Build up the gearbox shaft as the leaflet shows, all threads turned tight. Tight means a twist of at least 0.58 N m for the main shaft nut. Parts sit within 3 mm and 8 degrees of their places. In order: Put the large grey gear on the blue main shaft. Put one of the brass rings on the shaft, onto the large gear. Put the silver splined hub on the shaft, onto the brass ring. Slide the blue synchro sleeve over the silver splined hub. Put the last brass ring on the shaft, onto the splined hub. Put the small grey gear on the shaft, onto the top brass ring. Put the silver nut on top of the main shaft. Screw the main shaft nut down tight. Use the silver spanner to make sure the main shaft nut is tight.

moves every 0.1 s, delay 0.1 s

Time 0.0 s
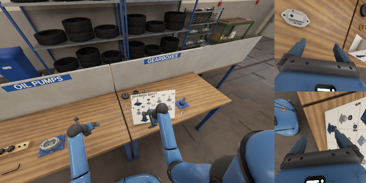C545 R520684350471594516477477594094e548654265 L411690338501588548586475544094e441655238

hold
L498500500500498500500
L494500499500494500500
L487501500500487500500
L479501500499479501500
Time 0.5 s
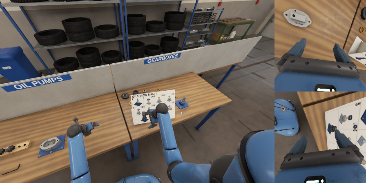C545 R520684350471594516477477594094e548654265 L409690338498588548583475550094e441655238

L475500501499473501500
L473499501499470501500
L473499500498469500500
L475498500498468500500
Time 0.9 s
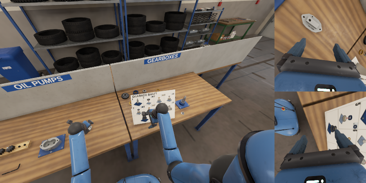C545 R520684350471594516477477594094e548654266 L398691338478589541555477580094e440655241

L476497499499468501500
L477497499499469501500
L478497499498469500500
L479496498498468499500
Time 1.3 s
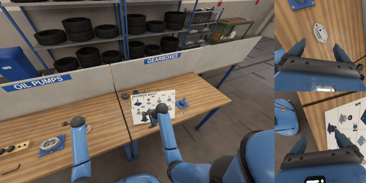C545 R520684350471594516477477594094e548654266 L387690338462589524512479597094e438654249

L480495497499468499500
L481495497499469500500
L482495498499469499500
L483495497499468499500
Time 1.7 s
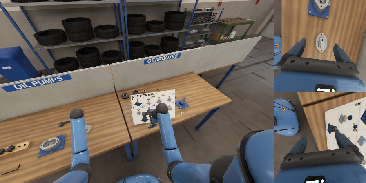C545 R520684350471594516477477594094e548654265 L378688337456590502464481591094e433650261

L483494497499468499500
L484494497499469499500
L485494497499469499500
L486494497500469498500
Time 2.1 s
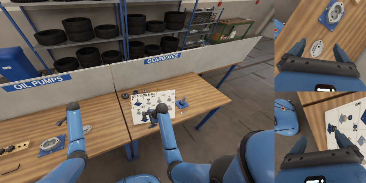C545 R520684350471594516477477594094e548654265 L372686336461590482429483568094e426644274

L486493497500469498500
L486493497500469498500
L487493498500469499500
L488493499500468499462
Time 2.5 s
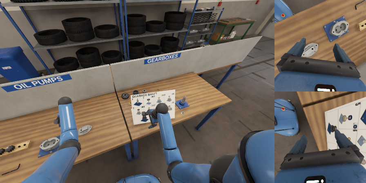C545 R520684350471594516477477594094e548654265 L365683335478591465403485522094e417635284

L488493499501468498500
L488492499501469498500
L488492499501469499500
L488492499501469499500
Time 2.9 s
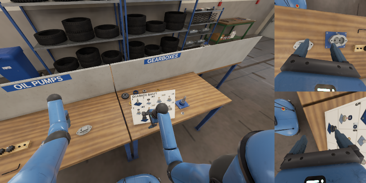C545 R520684350471594516477477594094e548654265 L359680334499592460404488474066e406624291

L488492499501469499500
L487491500502469499500
L487491501502468500500
L487491501502468500500
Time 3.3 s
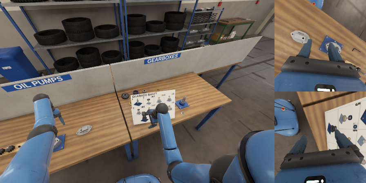C545 R520684350471594516477477594094e548654265 L354676334519592466428490432056e395612293

L488491500502469499500
L487490500502469500500
L486490501501469500500
L486490501501469500500
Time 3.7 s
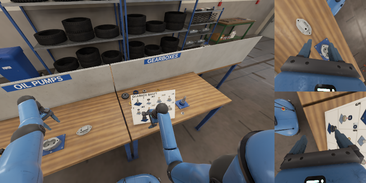C545 R520684350471594516477477594094e548654265 L348672334532593481468492406056e386606290

L485489500502468500500
L485489500502468501500
L485489500501469501500
L484488500501469501500
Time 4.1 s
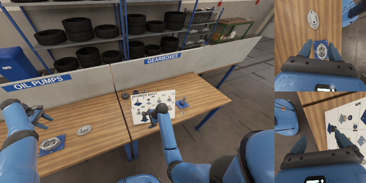C545 R520684350471594516477477594094e548654265 L341667335536593501516494401056e382607284

L483488499502469501500
L483487498501469501500
L483486498501468501500
L481486497501468501500
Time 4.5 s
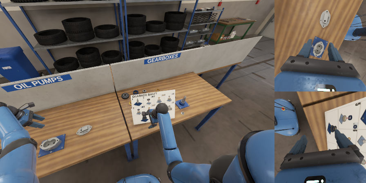C545 R520684350471594516477477594094e548654265 L334662334530594518560496420056e381613278

L481485496501469501500
L480484495500469501500
L480484495500470501500
L481484493500472502500
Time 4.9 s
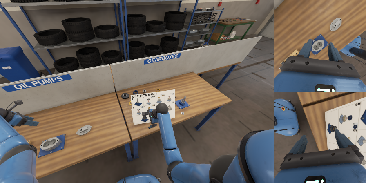C545 R520684350471594516477477594094e548654266 L325655333516594531590498457056e381617273

L485487493500478502500
L490492495500486501500
L495497497500492500500
L498499499
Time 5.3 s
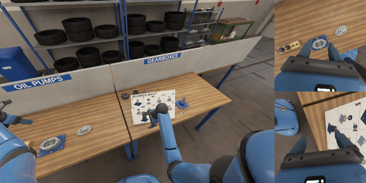C545 R520684350471594516477477594094e548654266 L319650330505594534599500485056e381619271

hold
hold
hold
B502498497
B506493488
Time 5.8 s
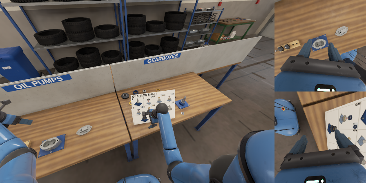C545 R520684350471594516477477594094e548654266 L319650330504594534599500487056e381619270

B511487475
B517480463
B522474453
B526469445
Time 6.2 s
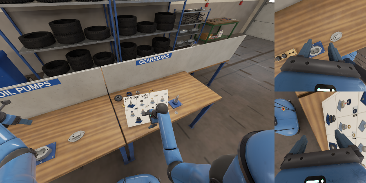C545 R521683350472595516476477594094e547654266 L319651330505594535599500487056e381619268

B528465438
B530462434
B530462432
B530462432
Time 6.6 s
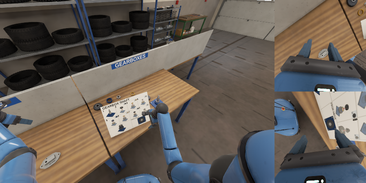C545 R520684349471595516477477594094e545654264 L319650330505594534599500487056e379619264

B529463434
B527465438
B524470444
B521475453
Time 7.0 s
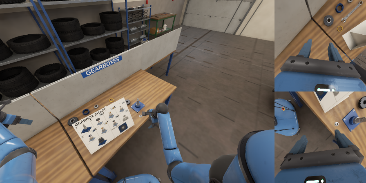C545 R520684349471594516477477595094e545654264 L319650329504594534599500487056e379619265

B517480463
B512486474
B506493487
hold
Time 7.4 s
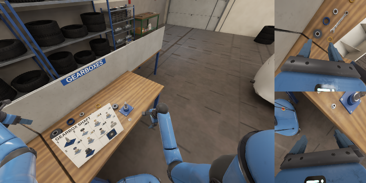C545 R519684349471594516477477595094e546654264 L318650329504594534599500487056e380619268

hold
hold
hold
hold
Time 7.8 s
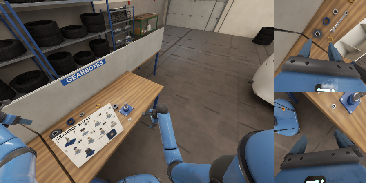C545 R520683350472595516476477594094e549654266 L319650330505594534599500487056e382619271

hold
R501502501 L501501501 B500500500
R500506499e500507500 L500506499e500507500
R499513498e500515500 L499514498e500515500
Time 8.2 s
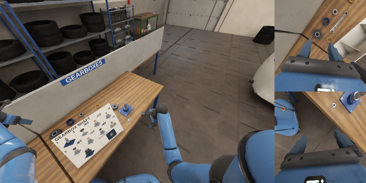C545 R520684350471594516477477594094e547654265 L318650330504594534599500487056e381619270

R499519499e500520500 L499520498e500520500
R500524500e500521499 L499524500e501521500
R501526501e500521498 L500526501e501522499
R501523501e500520499 L501522501e501521500
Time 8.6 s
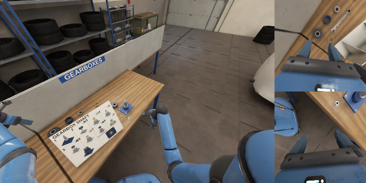C545 R520685350471595516476477594094e548653265 L319652330505594534599500487056e382618270

R500519500e500520500 L501519500e500520500
R500518499e500520500 L500518499e500520500
R500519499e500520500 L500520499e500520500
R500519499e500520500 L500519500e500519500
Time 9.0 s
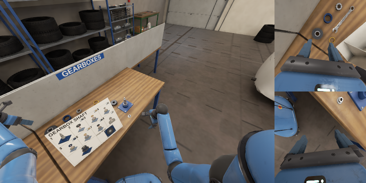C545 R520685350471594516477477594094e548654265 L319652330505594534599500487056e382620270

R500519500e500520500 L500518500e500519500
R500519500e500520500 L500518500e500519500
R500518500e500520501 L500518500e500519500
R500514500e500520502 L500514500e499518501
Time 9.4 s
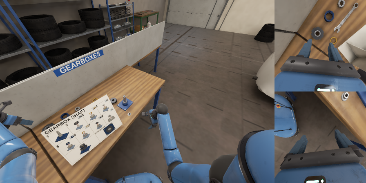C545 R520685350471594516477477594094e548653265 L319652330505594534599500487056e382619270

R500507500e500513502 L500507500e499512501
hold
hold
hold
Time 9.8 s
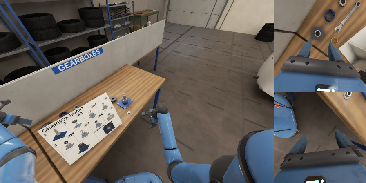C545 R520683350471594516477477594094e548654265 L319650330504594534599500487056e381619270

hold
L500501500
L500506502
L500512505501499500500
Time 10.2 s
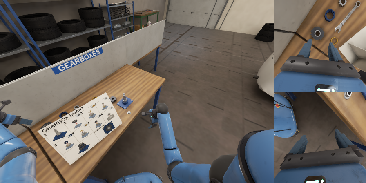C545 R520684350471594516477477594094e548654266 L319650330504594534599500487056e381619271

L499522510502497500500
L498532515504496499500
L497540519505494499500
L497543520506493500500
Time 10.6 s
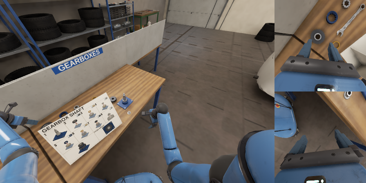C545 R520684350471594516477477594094e548654266 L318662335504592538600499491056e382620271

L498541518505493501500
L498536515504494501500
L498526510503496500500
L499515506502498500500
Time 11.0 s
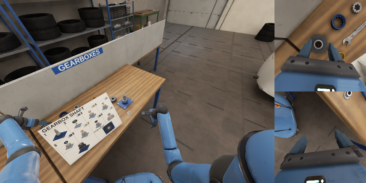C545 R520684350471594516477477594094e548654265 L317680342500590544600500501056e384621272

L500506502
L500502500
hold
hold
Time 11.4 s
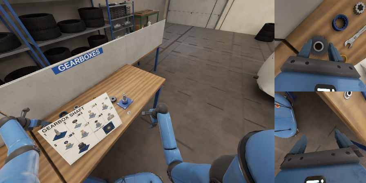C545 R520684350471594516477477594094e548654265 L317682343499589545600500502056e383619273

hold
L500505500
L499512501500499500500
L499518501501498500500
L499520501501498501500
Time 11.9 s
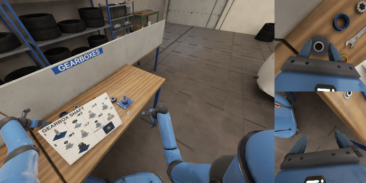C545 R520684350471594516477477594094e548654266 L317685344499589545600500502056e383618274

L499516500
L500508500
L500503499
L500500500
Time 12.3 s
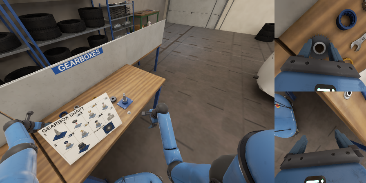C545 R520684350471594516477477594094e548654265 L316692344498589546600500504056e381616274

hold
hold
L500500500500500500460
L500500500500500500460
L500500500500500500460
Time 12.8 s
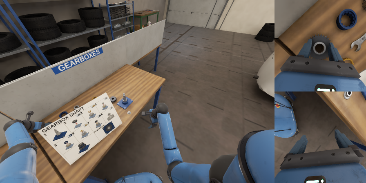C545 R520684350471594516477477594094e548654266 L316692344498589546600500504056e381616275

L500500500500500500460
L500500500500500500460
hold
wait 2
L500493500
